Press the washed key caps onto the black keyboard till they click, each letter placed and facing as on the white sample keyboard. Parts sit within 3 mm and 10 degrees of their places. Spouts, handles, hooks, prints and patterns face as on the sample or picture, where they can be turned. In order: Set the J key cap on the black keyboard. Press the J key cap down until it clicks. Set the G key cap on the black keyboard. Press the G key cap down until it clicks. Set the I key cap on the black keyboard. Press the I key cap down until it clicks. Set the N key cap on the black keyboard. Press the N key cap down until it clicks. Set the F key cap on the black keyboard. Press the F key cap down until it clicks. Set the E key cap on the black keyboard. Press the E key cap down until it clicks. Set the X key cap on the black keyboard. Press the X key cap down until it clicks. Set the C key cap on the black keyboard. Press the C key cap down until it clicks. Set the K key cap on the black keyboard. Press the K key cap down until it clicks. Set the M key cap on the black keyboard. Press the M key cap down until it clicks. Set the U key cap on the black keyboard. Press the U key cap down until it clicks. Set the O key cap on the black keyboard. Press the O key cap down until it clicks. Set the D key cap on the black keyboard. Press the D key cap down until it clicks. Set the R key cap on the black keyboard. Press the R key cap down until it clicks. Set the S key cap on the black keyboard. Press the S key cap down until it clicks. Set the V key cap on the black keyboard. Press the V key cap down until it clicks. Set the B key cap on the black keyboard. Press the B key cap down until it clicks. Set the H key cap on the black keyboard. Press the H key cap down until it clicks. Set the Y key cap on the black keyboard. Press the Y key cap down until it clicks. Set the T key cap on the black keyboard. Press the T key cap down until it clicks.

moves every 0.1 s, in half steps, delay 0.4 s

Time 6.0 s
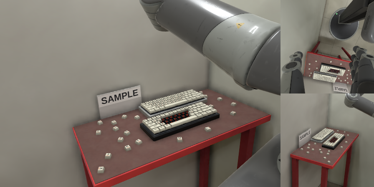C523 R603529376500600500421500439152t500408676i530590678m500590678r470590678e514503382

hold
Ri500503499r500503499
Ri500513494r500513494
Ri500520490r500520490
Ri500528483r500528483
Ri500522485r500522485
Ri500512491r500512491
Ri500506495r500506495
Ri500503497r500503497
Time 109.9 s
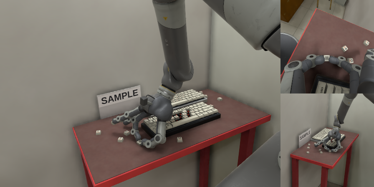C523 R491611405447581474437483576011t500480658i530621660m500514661r470624657e515475367

R500498500
R500490500502500498500
R500482500505500495500t500501500i500505496m500498499r500499501
R498480498508502489500
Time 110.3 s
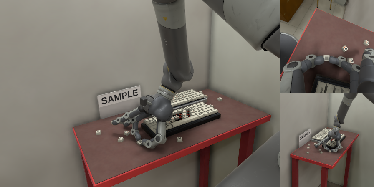C523 R491611405447581474437483576012t500480657i530617664m500514660r470619661e515475367

R498484498513504482500
R496492497518506477500i500502498
R496496497521504475500e459476436
R496498497520504477500
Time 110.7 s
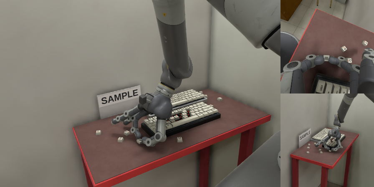C523 R491609405449583476437483576011t500480657i530617663m500514660r470619662e515473365

R498500498520506477500
R498500498521506475500
R498498498519504475500
R496500497519504475500
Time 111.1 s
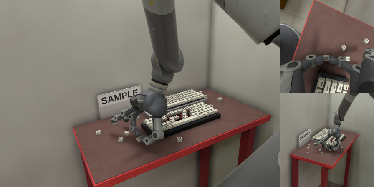C523 R491607404463592490437483576011t500480658i530618663m500514660r470618662e508466353

R496500497521504475500
R496500497521504475500
R498502498521506475500e441530422
R498502498521506475500
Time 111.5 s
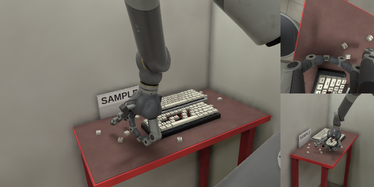C523 R491607404480598505437484576011t500480658i530617664m500514660r470618662e501464340

R496500497521504475500
R496500497521504475500
R498502498521506475500
R498502498521506475500
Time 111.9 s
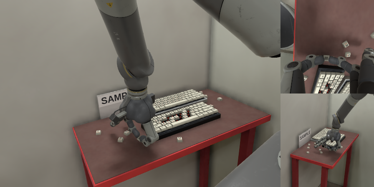C523 R491607404498598520437483576011t500480658i530617664m500514660r470618662e490467325

R498502498519504475500
R498502500519504475500
R496502499521504475500
R498504498521504475500
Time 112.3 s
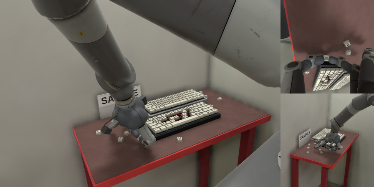C523 R490607404517592534438483576011t500480658i530617664m500514660r470618662e478479306

R498504498520506477500m500499500
R498508500518506479500
R498512500513504482500e497590463
R500516500508502489500e500564480
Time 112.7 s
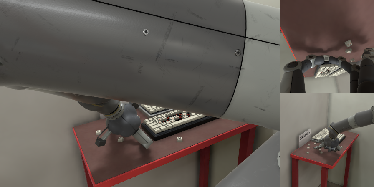C523 R490607404534582547437483576011t500480658i530617664m500514660r470618662e469500288

R502516500505500495500t500501500
R502510500
R500504500
Rm500498499
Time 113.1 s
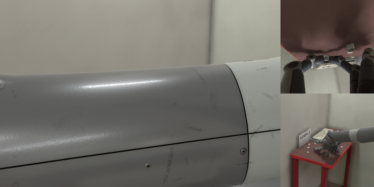C523 R490609404547570554437483576011t500480658i530617664m500514660r470618662e466522276

hold
Ri500503497
Ri500501499m500499500
Rt500499500i500501500m500501500
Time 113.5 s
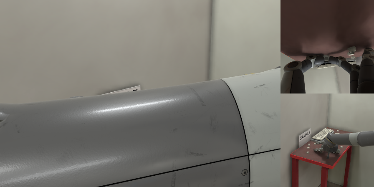C523 R490611404548568555437483576011t500480658i530617664m500514660r470618662e466527275

Rt500498500m500503500
Rt500496500m500504500
Rt500492500i500505496m500510500r500503498
Rt500494500i500506495m500509500r500505496
Ri500506495
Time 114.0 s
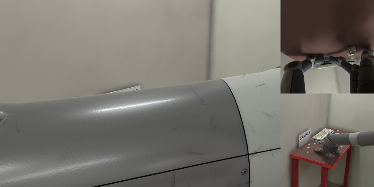C523 R490611404548568555437483576011t500480658i530615666m500514660r470618662e466527275

Rt500497501i500505496r500503497
hold
hold
Rt500498501r500501499
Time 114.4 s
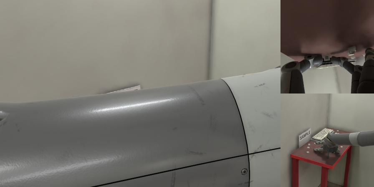C523 R490611404548568555437483576025t500474658i530619662m500522660r470621660e466527275

R500498500
R500486500
R502476500498500502500
R502474500490498508500t500501500
R502478502483496513500
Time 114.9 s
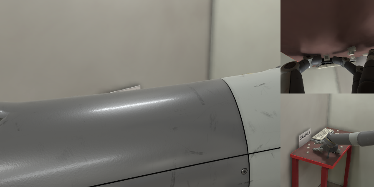C523 R490611404548569555437483576029t500472658i530624657m500525660r470624657e466527275

R504486503481496517500
R502494502478496520500
R502496502478496520500
R502496502478496520500
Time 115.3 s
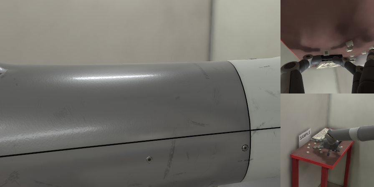C523 R490606404544573552437484576030t500472658i530624657m500525660r470624657e467520276

R502496500478498520500e529418572
R504498503478498520500
R504498503476496520500
R502496502476496520500
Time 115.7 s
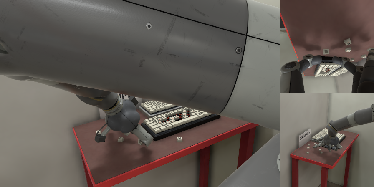C523 R490605404531586540436487576029t500472658i530624657m500525660r470624657e469498289

R502496502478498520500
R502498502478500520500
R502498502480500519500
R502498502483498517500e531480552
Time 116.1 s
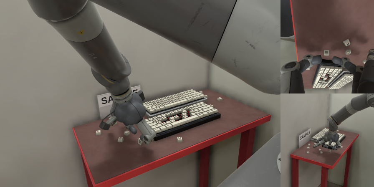C523 R490605404517595525436491576029t500472658i530624657m500525660r470624657e477481306

R502498500486498512500
R502500500490500508500
hold
R500498500497500504500
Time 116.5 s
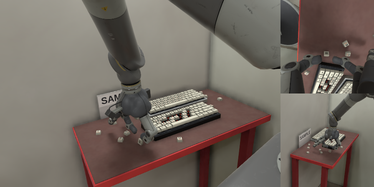C523 R490604404503599510436494577029t500472658i530624657m500525660r470624657e486471321

hold
hold
hold
R502490500
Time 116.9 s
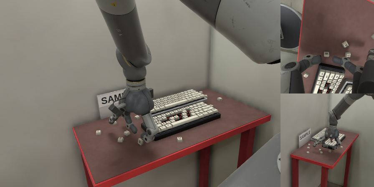C523 R490604404497600504436495577029t500472658i530624657m500525660r470624657e490470327

R502480500500500502500
R502474500494500509500
R502476502491502517500
R503486505488502520500
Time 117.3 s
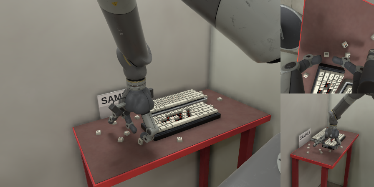C523 R490604404496600504436495577029t500472658i530624657m500525660r470624657e490469328

R504494503485500524500
R502504502485500524500
R504512503487502524500
R504526501490502521500
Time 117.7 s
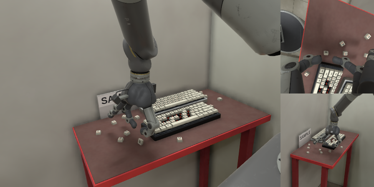C523 R490599405488599500437493578029t500472658i530624657m500525660r470624657e495465330

R502536500493500515500
R500532502497500508500
R500522500
R500510498
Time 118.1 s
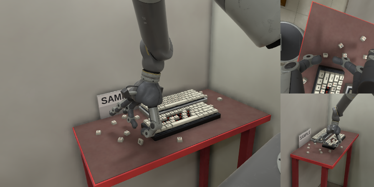C523 R491600405471595490439490579029t500472658i530624657m500525660r470624657e503464341

hold
hold
hold
R500516500t500505500m500495500e489512504
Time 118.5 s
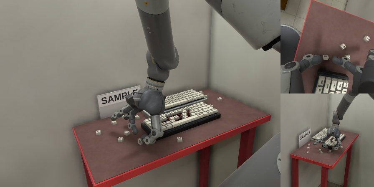C523 R490607405466593488440489579029t500472658i530624657m500525660r470624657e505467349

R500528500
R500526502m500495500
R502514502t500504500m500495500
Rm500495500
Rt500503500m500495500
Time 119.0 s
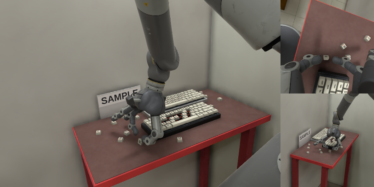C523 R491608405466593488440488579028t500473658i530624657m500524660r470624657e504469349

Rt500504500m500495500
Rt500500499m500499499r500498502
Rt500499499i500498502r500496503
Rm500499498r500495504
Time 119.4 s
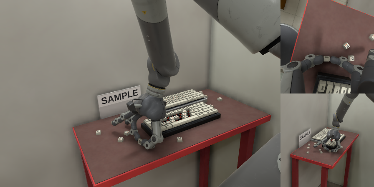C523 R491612405466593488440489579017t500478658i530624657m500518660r470624657e503471351

Ri500497502r500496503
Rt500501499m500498499r500498502
Ri500499501m500498500r500498502
Rt500502500i500497502
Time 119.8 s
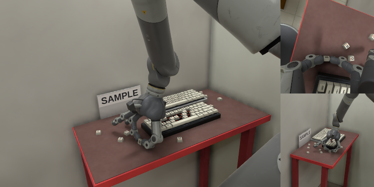C523 R491612405466593488440488579015t500478658i530624658m500517661r470623658e503471351

R500496500
R500488500502500498500i500498502
R500480498505502495500i500500501
R498482498510502488500
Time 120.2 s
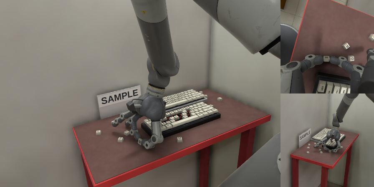C523 R491612405466593488440488579015t500478658i530621660m500516660r470619662e503471351

R498488498516502481500i500501499
R496494497519504475500
R496498497521504475500
R496500497521504475500i500499501m500498499e451512426
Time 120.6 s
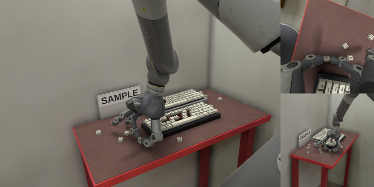C523 R491609405468594490440488579015t500478658i530619662m500516660r470618662e503469349

R498500498521504473500
R498500498521504473500
R498500498521504473500i500501499
R496502497521504473500
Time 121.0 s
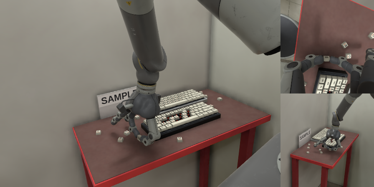C523 R491608405483599503440487579015t500478658i530620661m500516660r470618662e496467336

R496502497521504473500
R496500497523504476500i500499500
R498500500523504476500
R498502498521504473500
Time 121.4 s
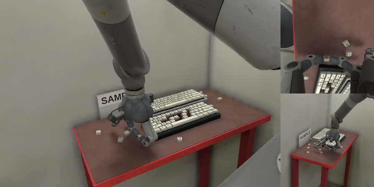C523 R491608405503598519440487579015t500478658i530619662m500516660r470618662e485473319

R496504497521504473500
R496502499521504475500e470612421
R498502500521506475500
R498506500518504477500
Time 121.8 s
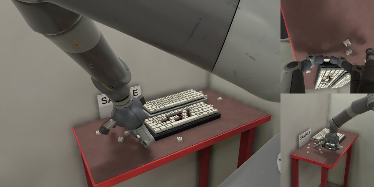C523 R491607405521592534440485579015t500478658i530618662m500516660r470618662e473487300

R500512498516504481500
R502516500510502488500
R500518500505500495500
R500514500
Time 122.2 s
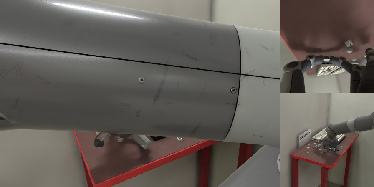C523 R490607405539580546441484579015t500478658i530618662m500516660r470618662e467511283

hold
R500502500500500500500
hold
Rt500501500i500500501
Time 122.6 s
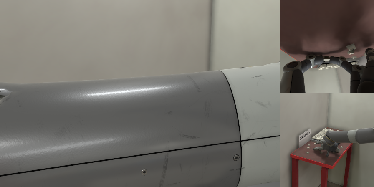C523 R490610405548571552440483578015t500478658i530618662m500516660r470618662e466525278

Rt500501500m500499500
Rt500499500i500499500m500501500
Rt500497500m500502500
Rt500496500i500498500m500504500
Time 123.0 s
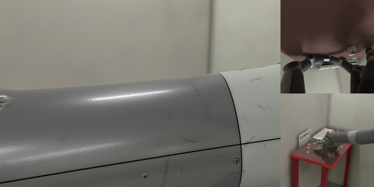C523 R490611405548571552440483578015t500479658i530618662m500516660r470618662e466525277

Rt500494501i500497501m500505500
Rt500492501i500508493m500507500r500503497
Rt500492501i500511490r500505496
Rt500493501i500514488r500505496
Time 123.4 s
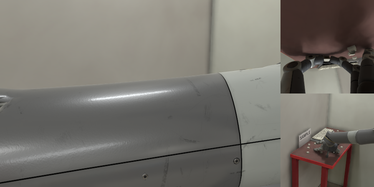C523 R490611405548571552440483578016t500478658i530616665m500518661r470618662e466525278

Rt500494501i500510491r500504497
Rt500495502i500507494
R502500498i500503497m500500499r500501499
R502498498i500503497
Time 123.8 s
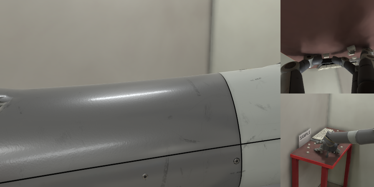C523 R490611405548571552440483578028t500473657i530615665m500524661r470620660e466525277

R502486498i500505496
R500474500497500504500i500505496
R500472502490498510500t500503500
R504480503483496517500t500505499i500503497
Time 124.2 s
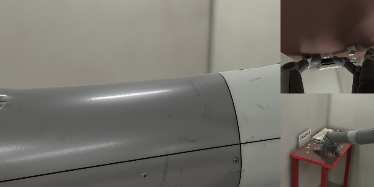C523 R490611405548571552440483578032t500470657i530621660m500525660r470624657e466525278

R504488503478496520500
R504494501476496522500
R502496502476496522500e525402574
R504496503478496522500
